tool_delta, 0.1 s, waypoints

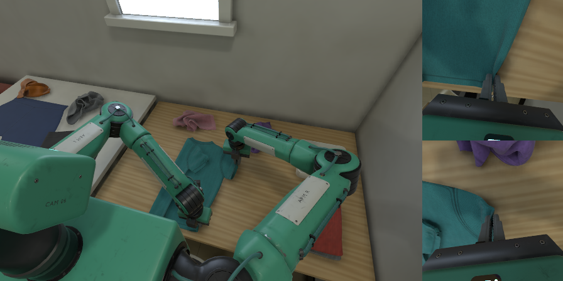R 74 831 560, 4 100 -2, 96 -4 -28, 5. L -91 848 295, 4 100 -1, 96 -4 -28, 5. Base. Camera 871, -4 77 64, 100 5 0

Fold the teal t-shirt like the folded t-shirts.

R500482467492500500502 L500494487493500500502 B500500500
